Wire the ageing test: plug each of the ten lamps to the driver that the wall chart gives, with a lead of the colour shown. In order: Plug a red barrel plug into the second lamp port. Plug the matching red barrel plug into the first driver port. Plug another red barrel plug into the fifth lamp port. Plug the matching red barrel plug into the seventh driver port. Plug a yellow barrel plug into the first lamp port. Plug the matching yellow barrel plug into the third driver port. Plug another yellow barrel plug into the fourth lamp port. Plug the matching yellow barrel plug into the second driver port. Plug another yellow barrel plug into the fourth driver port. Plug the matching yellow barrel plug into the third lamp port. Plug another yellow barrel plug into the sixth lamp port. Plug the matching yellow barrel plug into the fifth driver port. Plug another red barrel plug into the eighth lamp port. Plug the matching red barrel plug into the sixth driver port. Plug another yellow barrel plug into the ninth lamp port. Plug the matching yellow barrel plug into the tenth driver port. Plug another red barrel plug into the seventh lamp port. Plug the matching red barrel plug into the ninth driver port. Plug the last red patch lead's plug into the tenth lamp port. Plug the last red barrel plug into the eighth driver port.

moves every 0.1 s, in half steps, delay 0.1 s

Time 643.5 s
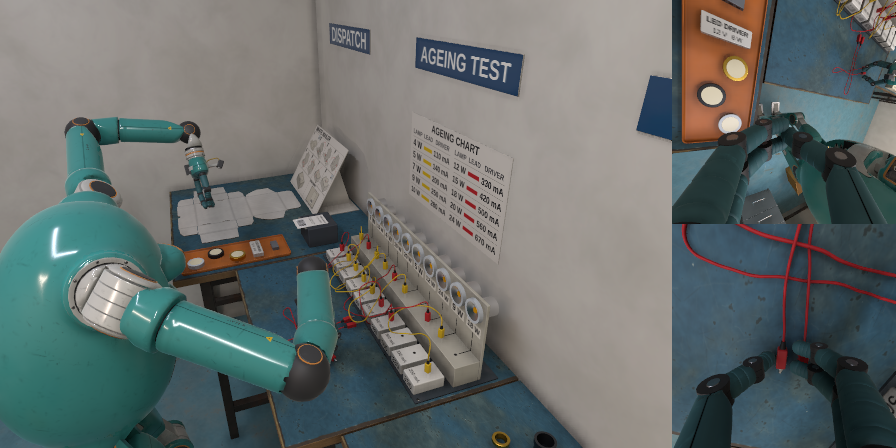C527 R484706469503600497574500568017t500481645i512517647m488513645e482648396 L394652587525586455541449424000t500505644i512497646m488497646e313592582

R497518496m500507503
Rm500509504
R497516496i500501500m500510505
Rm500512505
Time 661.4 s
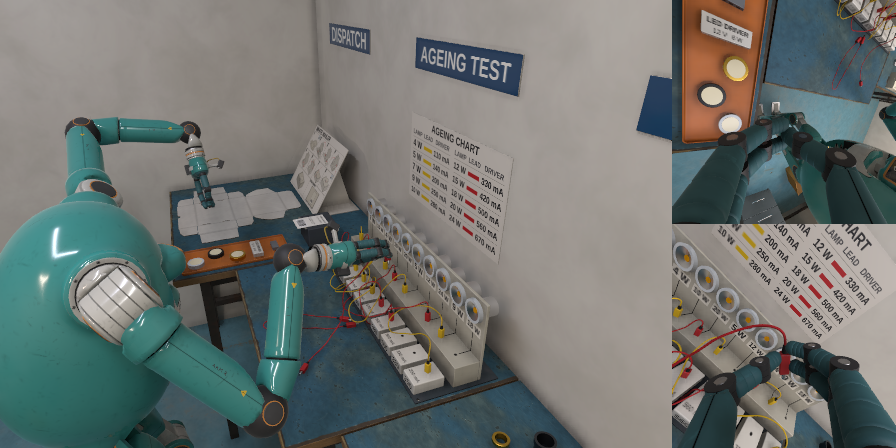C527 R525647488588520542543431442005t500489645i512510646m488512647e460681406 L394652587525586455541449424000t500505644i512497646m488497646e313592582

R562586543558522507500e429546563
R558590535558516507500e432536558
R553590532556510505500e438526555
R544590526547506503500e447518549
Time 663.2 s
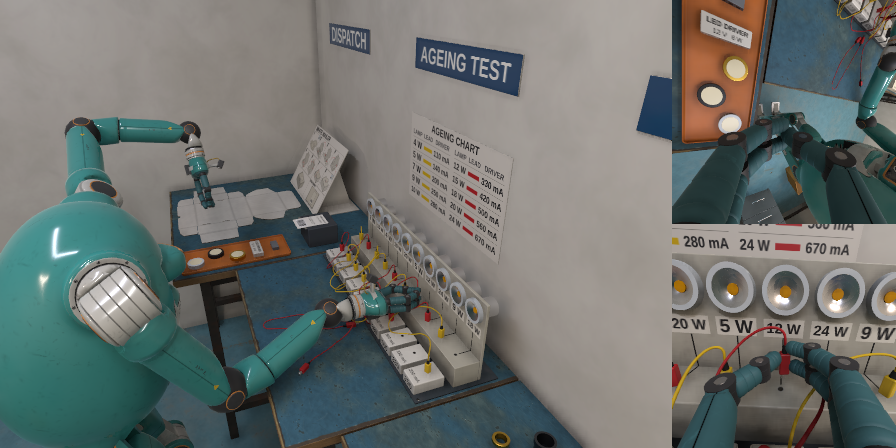C527 R544684502594502534534489407005t500489645i512510646m488512647e435693431 L394652587525586455541449424000t500505644i512497646m488497646e313592582

R498520502500498500500
R498516502
R498512500500500500500
R500508498
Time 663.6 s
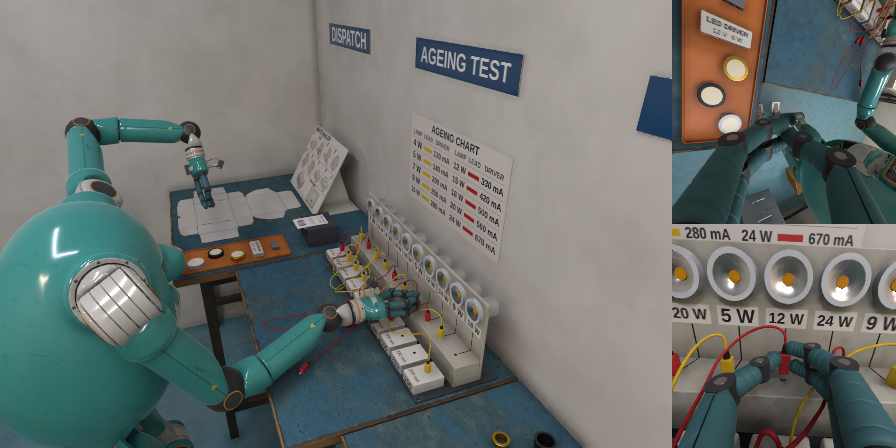C527 R544688502594501535535489407005t500489645i512510646m488512647e434693432 L394652587525586455541449424000t500505644i512497646m488497646e313592582

hold
hold
hold
hold
R500502500
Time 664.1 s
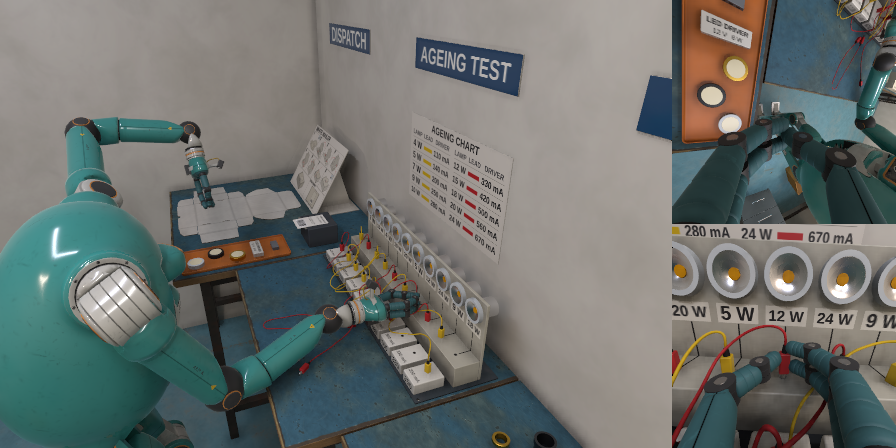C527 R544689502594501535535489407005t500489645i512510646m488512647e433693432 L394652587525586455541449424000t500505644i512497646m488497646e313592582

R498504500
R498508500
R498514500502500500500
R498518498
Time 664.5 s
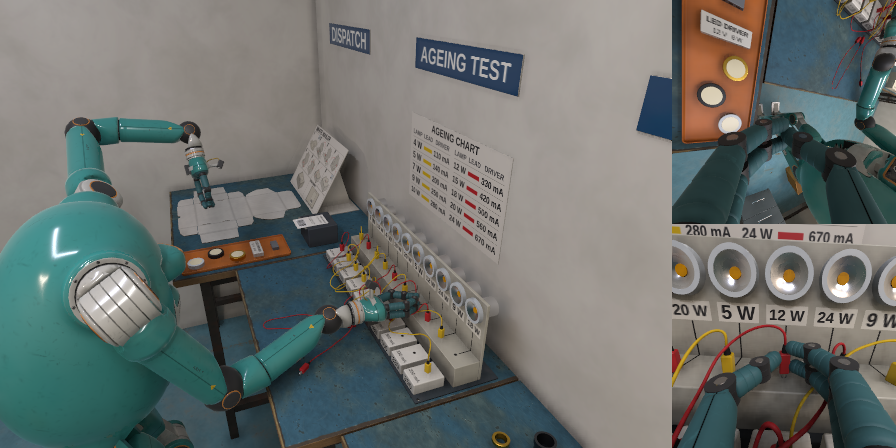C527 R543689502594501535535489407005t500489645i512510646m488512647e433694433 L394652587525586455541449424000t500505644i512497646m488497646e313592582

R500522498
R500522500
R500522500
hold
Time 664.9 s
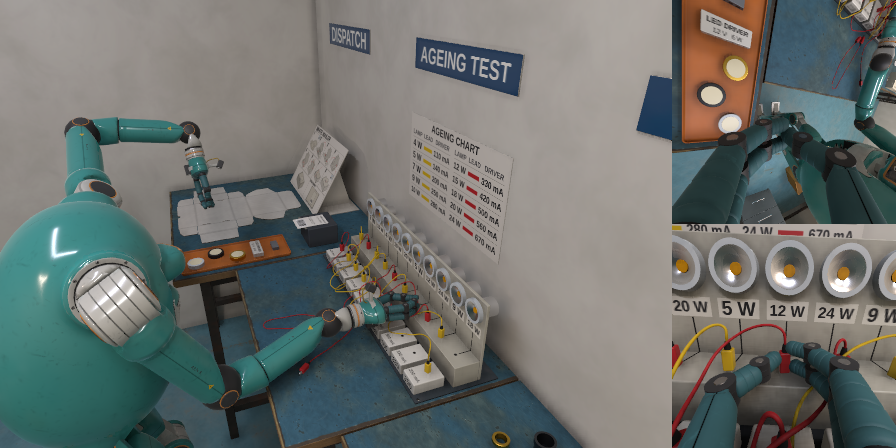C527 R543691502594500535535489407005t500489645i512510646m488512647e432694434 L394652587525586455541449424000t500505644i512497646m488497646e313592582

R500514498
R500508498
R500502500
R500500500
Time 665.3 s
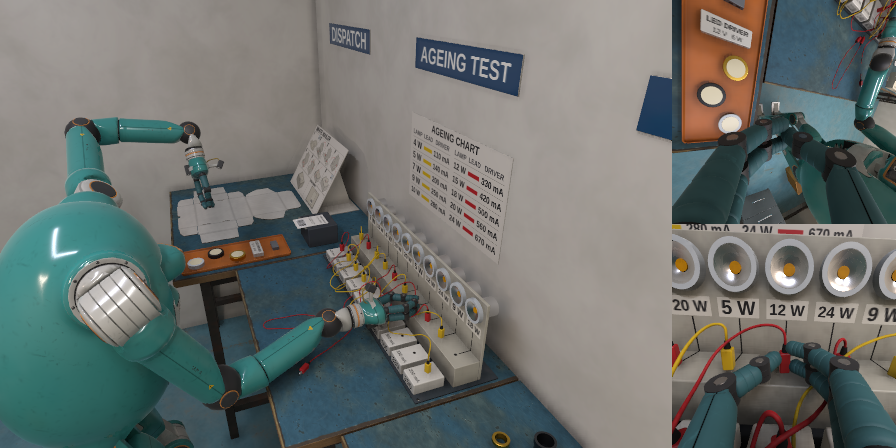C527 R543691502594500535535489407005t500489645i512510646m488512647e432694434 L394652587525586455541449425000t500505644i512497646m488497646e313592582

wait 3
Rt500508497i500493498m500492497
Rt500504498i500497498m500495498
Rt500496500i500504500m500502499
Rt500491501i500509500m500507500
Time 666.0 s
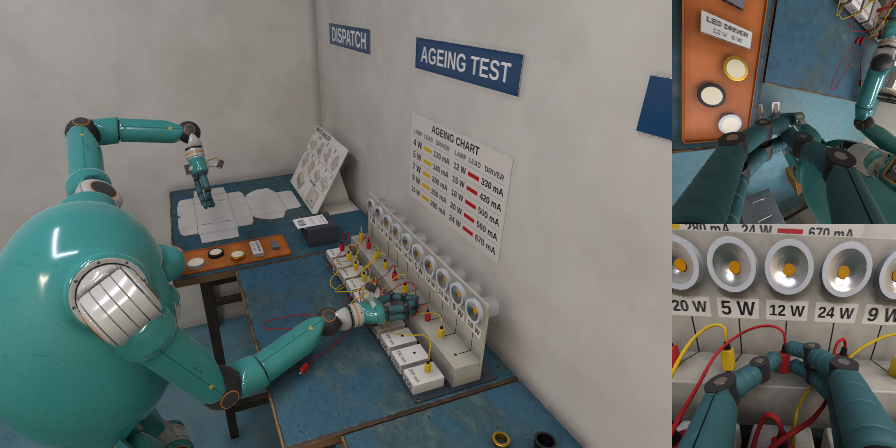C527 R543691502594501535535489407006t500489645i512510646m488512647e432694433 L394652587525586455541449424000t500505644i512497646m488497646e313592582

Rt500491501i500510501m500508500
Rm500507500
Ri500503500m500505500
Rm500504500
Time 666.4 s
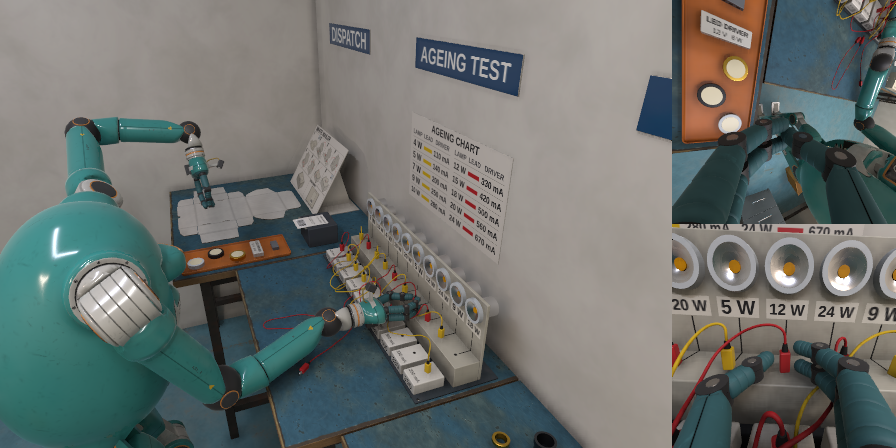C527 R543691502594501535535489407021t500480646i512518647m488518647e432694433 L394652587525586455541449424000t500505644i512497646m488497646e313592582

hold
R500500498m500501500
R498498498
R493496497m500499500
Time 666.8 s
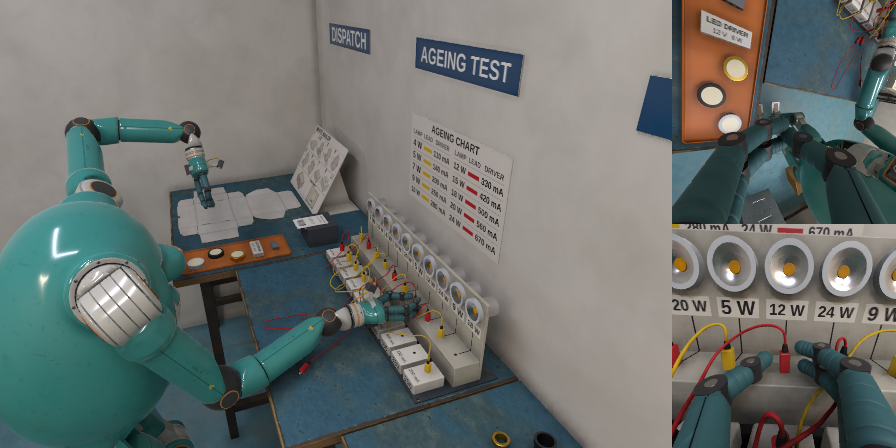C527 R543691502594501535535489407025t500479646i512520647m488523647e432694433 L394652587525586455541449424000t500505644i512497646m488497646e313592582

R487492496m500498500
R485490495
R482484493m500498500
R471470485497498505500e500512461
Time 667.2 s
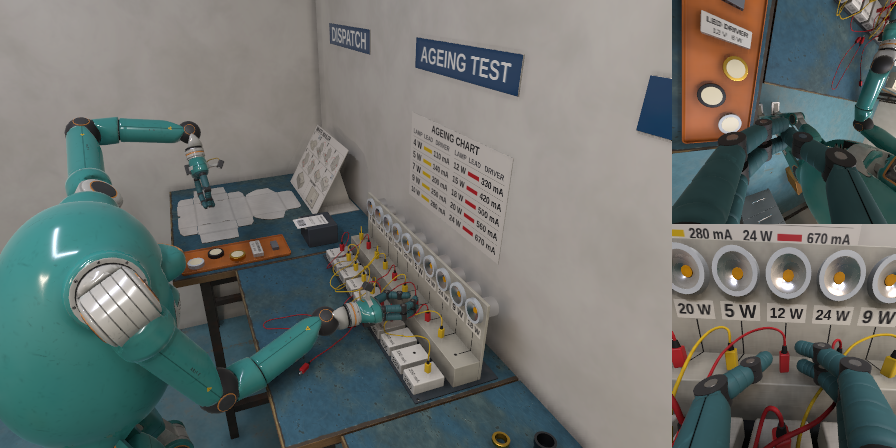C527 R541690501594501535535489407025t500479646i512520647m488522647e430695432 L394652587525586455541449424000t500505644i512497646m488497646e313592582

R457456480494494511500e510512439
R448448476488488521500e528506425
R444446474483484526500e542494426
R437450470476480533500e548488444
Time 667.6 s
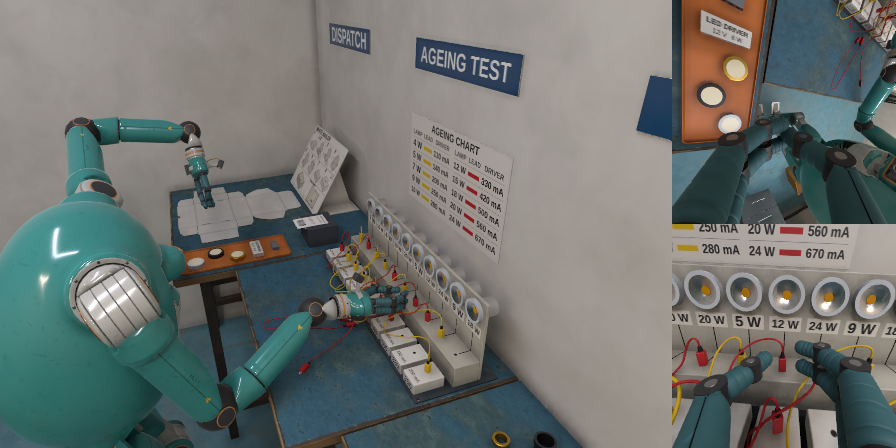C527 R533681497592510538539488409024t500479646i512520647m488520647e432697421 L394652587525586455541449424000t500505644i512497646m488497646e313592582

R429450463470476543500e557478466
R422456456463474552500e573466488
R416466447458476555500e577456507
R417482443456482554500e568456523
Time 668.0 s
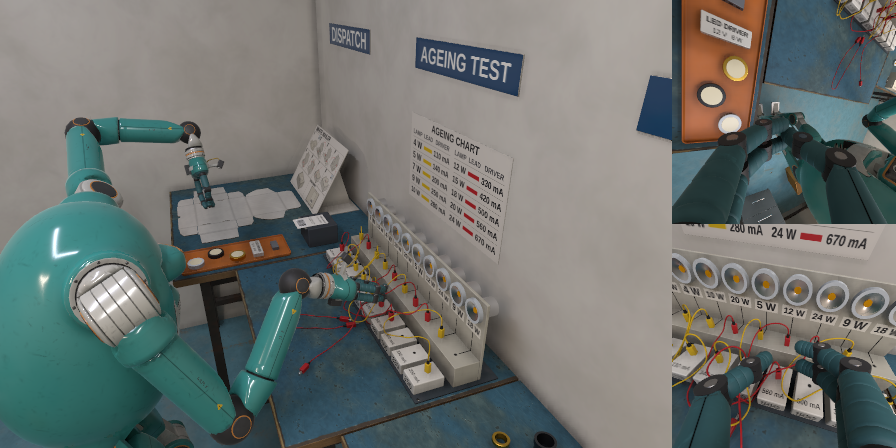C527 R517671489576545546558484420024t500479646i512520647m488520647e444693412 L394652587525586455541449425000t500505644i512497646m488497646e313592582

R438494455465492542500e548466527
R461504469477498529500e539474511
R471504479484500522500e554462473
R472504483485500519500e586426428
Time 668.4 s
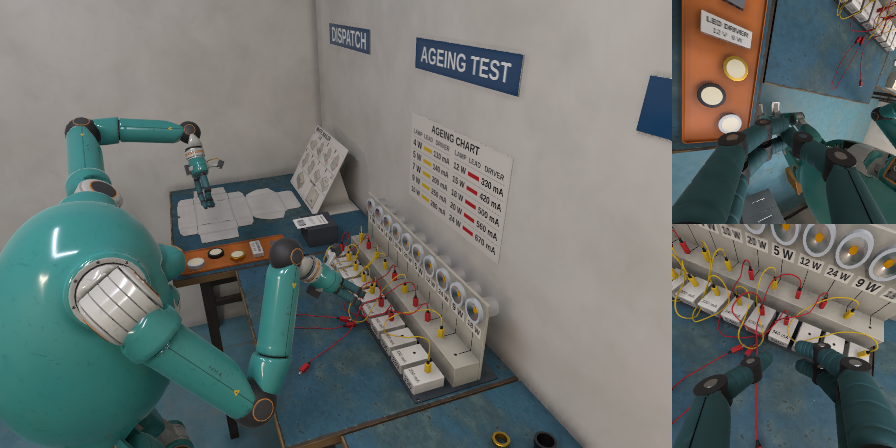C527 R503670479554575537569484430024t500479646i512520647m488520647e455685415 L394652587525586455541449425000t500505644i512497646m488497646e313592582

R473506479484500522500e586410418
R465520468480504531500e572406431
R447538460472508546500e564402444
R440556453466514556500e547418458
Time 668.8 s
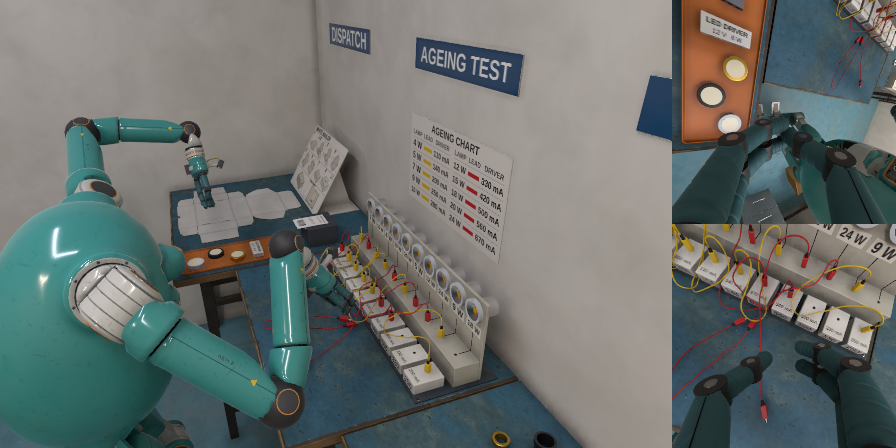C527 R495673474541587526571486431024t500479646i512520647m488520647e471669400 L394652587525586455541449424000t500505644i512497646m488497646e313592582

R449566457468516555500e526450475
R461564469477516547500e511472484
R474560481485514538500e505486485
R488542490492508522500e504488489
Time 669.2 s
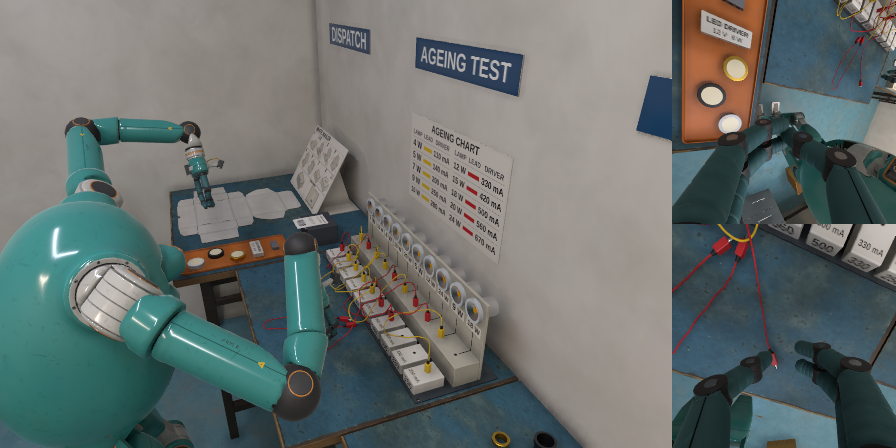C527 R483687464507600501567496426024t500479646i512520647m488520647e478656393 L394652587525586455541449424000t500505644i512497646m488497646e313592582

R495528497496504511500e502490491
R498514500e501492494
Re501494496
hold
